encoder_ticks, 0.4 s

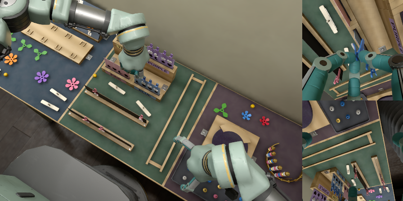R joints 78 59 -75 136 -126 105 94, 365 -219 199, 6 17 -98, -62 78 9, 135, tips 0 -76 146, 65 37 147, -65 38 146. L joints 98 19 -113 86 -104 83 40, 542 85 148, 0 -1 -100, 100 1 0, 3, tips 0 19 144, 6 1 144, -4 2 145. Torso joints 413. Base. Camera 224 -139 897, 32 16 -93, 51 -86 3
2935,2725,1191,3595,616,3247,3117,135,0,-76,146,65,37,147,-65,38,146,3167,2265,760,3023,868,2992,2500,3,0,19,144,6,1,144,-4,2,145,413,0,0,2048

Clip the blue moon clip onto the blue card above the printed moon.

2935,2725,1191,3595,616,3247,3117,135,0,-76,146,65,37,147,-66,38,146,3136,2260,754,3010,852,2967,2510,25,0,-1,133,-24,14,118,28,16,116,413,0,0,2048
